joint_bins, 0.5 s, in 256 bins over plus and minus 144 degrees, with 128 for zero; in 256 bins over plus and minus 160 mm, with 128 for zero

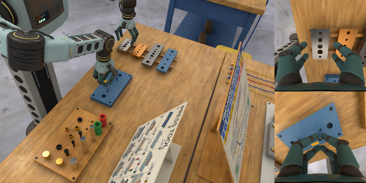R joints 100 21 -114 106 -86 68 17, 402 -32 74, -1 1 -100, -43 -91 0, 4, tips 19 -11 131, 19 9 131, -19 6 130, -19 -6 130. L joints 107 87 -125 133 -102 76 47, 333 315 67, 0 0 -100, 100 0 0, 66, tips 19 41 131, 19 -41 132, -19 -41 132, -19 41 131. Torso joints 743. Camera 791 -629 803, -24 62 -74, 90 43 7

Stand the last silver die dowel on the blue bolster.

127 128 128 128 128 128 128 0 128 128 128 128 128 128 128 128 128 128 128 128 128 128 128 128 128 128 128 151 128 128 128 128 128 128 128 128 128 128 128 128 128
